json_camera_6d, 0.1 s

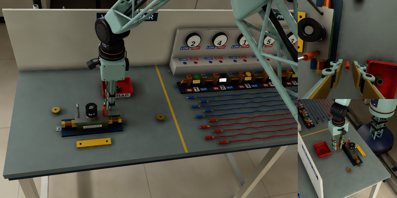R -155 8 1128, -12 69 71, -21 -72 66, 30. Camera 876, 12 -69 -71
{"arm": {"position": [-0.155, 0.008, 1.128], "rotation": [-0.971, 0.069, -0.229, -0.208, -0.719, 0.663], "gripper": 0.030}}

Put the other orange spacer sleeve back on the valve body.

{"arm": {"position": [-0.155, 0.008, 1.128], "rotation": [-0.971, 0.069, -0.229, -0.208, -0.719, 0.663], "gripper": 0.000}}
